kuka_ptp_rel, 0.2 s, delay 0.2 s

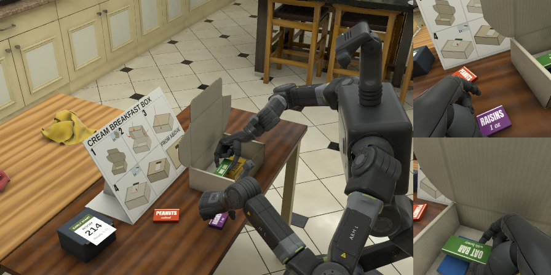R joints 66 44 -69 129 26 -73 110, 483 -49 54, 18 59 -79, 96 -27 1, 19, tips 16 22 124, 15 69 126, 7 44 65, -10 42 58, -21 41 53. L joints 40 53 -25 120 64 -71 37, 480 195 51, -7 -37 -93, -97 23 -1, 61, tips 15 5 125, 15 -99 126, 6 -44 74, -10 -40 66, -21 -39 59. Torso joints 183. Base. Camera 360 1226 969, 12 -84 -53, -99 -14 -1

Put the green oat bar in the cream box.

R: PTP_REL {A1 -0.62, A2 -0.01, A3 -0.19, A4 -0.38, A5 -0.72, A6 0.57, A7 0.00}
R: GRIP(4.4)
L: GRIP(61.3)
